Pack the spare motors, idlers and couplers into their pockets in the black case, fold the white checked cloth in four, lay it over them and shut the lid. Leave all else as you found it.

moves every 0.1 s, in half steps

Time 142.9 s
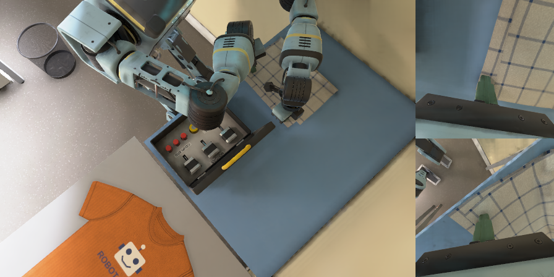C571 R522756402524597497593478530000e485682333 L546757354500600500578500562000e552691430

R489502514500508500500
R492502512
R495502509500502500500
R497502506500502500500
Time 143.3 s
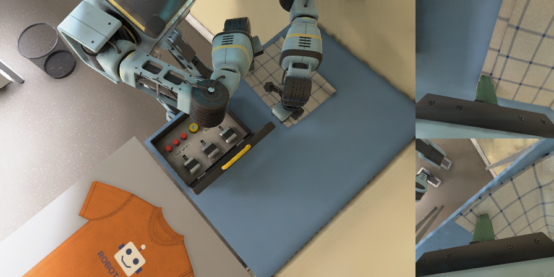C571 R521756404525597495594478527000e486682335 L546757354500600500578500562000e552691430

hold
hold
R500492500 L500494500
R499480501 L500482500
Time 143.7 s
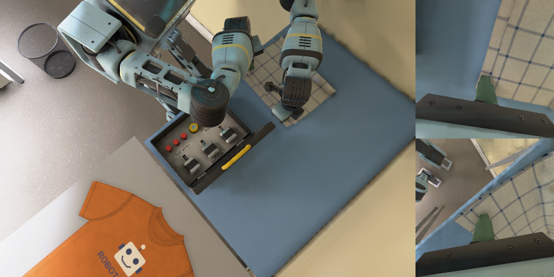C571 R521755404524597495594478527000e486682335 L546756354500600500578500562000e552690430

R500462500 L500462500
R500452500500500500540 L500452500500500500540
R500460500500500500540 L500458500500500500540
R500474500500500500540 L501472501500500500540
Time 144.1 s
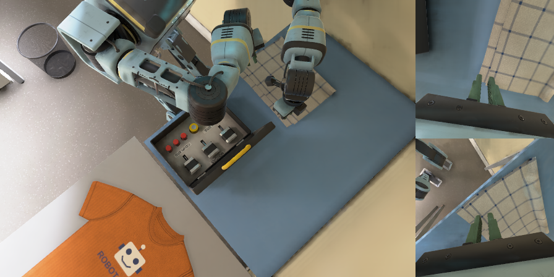C571 R521746404524597496594478527022e486677334 L546747354500600500578500562022e553686430

R500486500501500501533 L500488500500500500533
L500496500
hold
hold
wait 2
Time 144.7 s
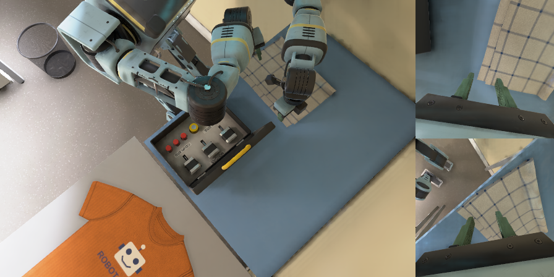C571 R521745404524597496594478527048e486676334 L546746354500600500578500562048e554685430

L503476500
L508450500
L531442502503498503500
L555448506507498504500
